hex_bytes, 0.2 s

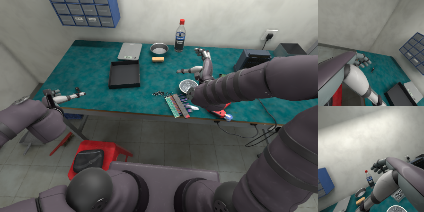R 136 450 560, -57 32 76, 66 -38 65, 114, tips 15 -24 137, 21 109 141, 4 109 141, -13 110 136, -28 111 118. L -394 506 413, 21 46 86, 98 -14 -16, 114, tips 15 24 137, 21 -109 141, 4 -109 141, -13 -110 136, -28 -111 118. Camera 766, 0 83 56, 100 0 0

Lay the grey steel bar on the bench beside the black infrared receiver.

8FD8657AC8008008000008008008008008008008008008008008008008008008008F482B77C800800800000800800800800800800800800800800800800800800800
